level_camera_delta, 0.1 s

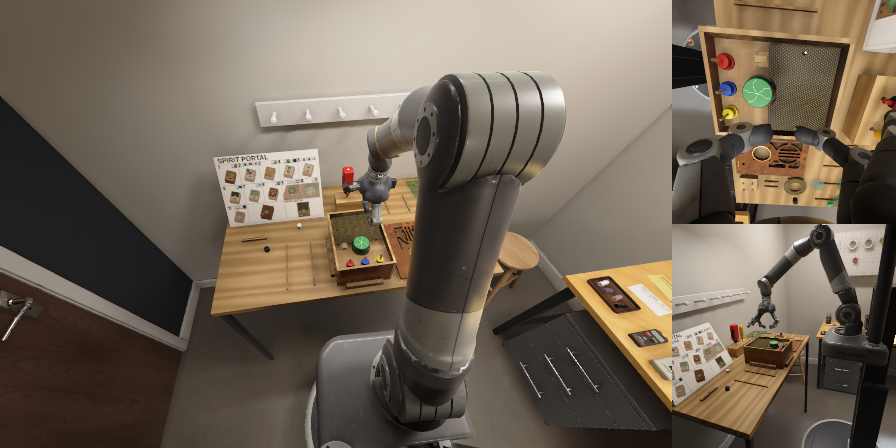R 111 609 543, -5 100 -1, -17 0 99, 26, tips 0 -25 158, 30 125 156, 0 23 161, -30 125 157. Base. Head -5 50. Camera 823, 0 77 64, 100 0 0

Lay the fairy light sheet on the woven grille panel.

R521483515500500500501t500500500i500500500m500500500r500500500 B500500500 E500500
